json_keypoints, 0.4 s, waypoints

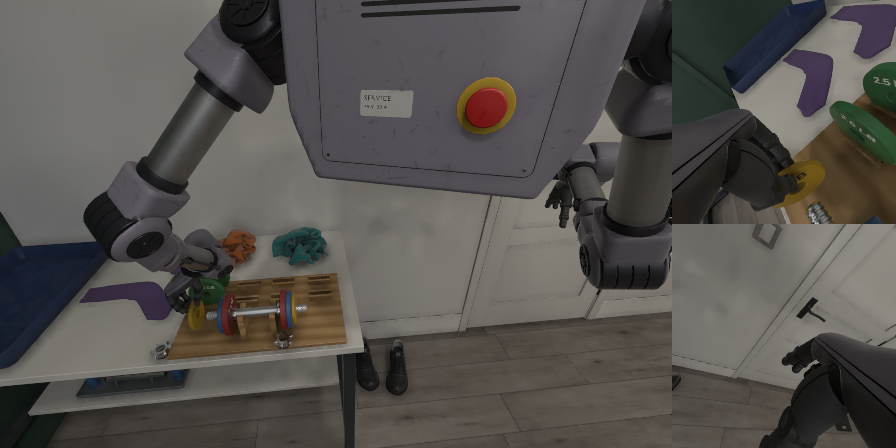R 531 -362 1147, 0 0 -100, 100 0 0, 96, tips 15 -12 123, 26 105 124, 5 106 125, -16 106 122, -40 102 103. L 104 596 938, 2 -12 -99, 27 -96 12, 5, tips 15 -38 123, 21 -58 126, 5 -57 125, -12 -56 122, -29 -53 109. Base. Camera -405 -18 1590, 82 28 -51, 31 -95 -2
{"right": {"points": [530.7, -361.8, 1266.9, 472.7, -361.9, 1146.9, 588.7, -361.9, 1146.9], "thumb": [15.0, -12.0, 123.1], "index": [25.9, 105.4, 124.4], "middle": [5.0, 106.3, 125.3], "ring": [-16.1, 106.2, 121.7], "little": [-39.7, 102.0, 103.2]}, "left": {"points": [101.5, 610.2, 1056.9, 107.7, 584.4, 939.2, 101.0, 608.3, 936.3], "thumb": [15.3, -37.5, 123.4], "index": [21.4, -57.7, 126.1], "middle": [5.0, -57.3, 125.0], "ring": [-11.5, -55.8, 122.0], "little": [-29.3, -52.7, 108.9]}, "base": [0.0, 0.0, 0.000]}

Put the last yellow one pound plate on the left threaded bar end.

{"right": {"points": [530.9, -361.6, 1266.8, 472.8, -361.6, 1146.8, 588.8, -361.6, 1146.8]}, "left": {"points": [102.5, 604.3, 1046.8, 108.1, 581.4, 928.7, 102.3, 600.5, 926.4], "thumb": [19.3, -68.6, 108.3], "index": [19.4, -32.9, 114.1], "middle": [5.0, -48.1, 120.2], "ring": [-10.5, -48.8, 119.1], "little": [-29.7, -52.6, 108.9]}, "base": [-0.1, 0.1, 0.000]}
